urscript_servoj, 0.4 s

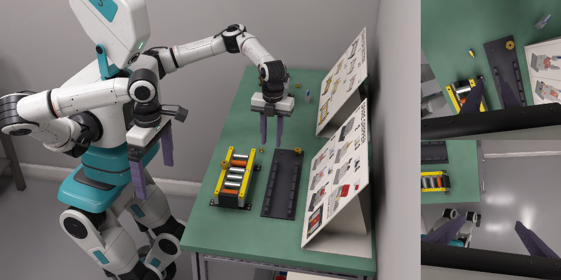R joints -11 135 33 94 -44 99 -154, 381 -337 1145, 0 0 -100, 0 -100 0, 128. L joints 107 31 -99 82 -75 92 -37, 520 166 957, 0 -1 -100, 100 5 0, 38. Torso joints 298. Base. Camera 948 -1203 1956, -35 74 -57, 92 40 -5
servoj([-0.1957, 2.3552, 0.5708, 1.6442, -0.7726, 1.7310, -2.6881]) # right
rq_move(0) # right
servoj([1.8719, 0.5472, -1.7320, 1.4382, -1.3099, 1.6006, -0.6420]) # left
rq_move(179) # left
set_torso([0.298])
set_base([0.000, 0.000, 0.0000])

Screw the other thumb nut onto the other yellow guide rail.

servoj([-0.1957, 2.3536, 0.5696, 1.6474, -0.7739, 1.7288, -2.6873]) # right
servoj([1.8879, 0.5513, -1.8081, 1.2689, -1.2900, 1.5899, 0.0105]) # left
rq_move(173) # left
set_torso([0.299])
set_base([0.000, 0.000, -0.0003])
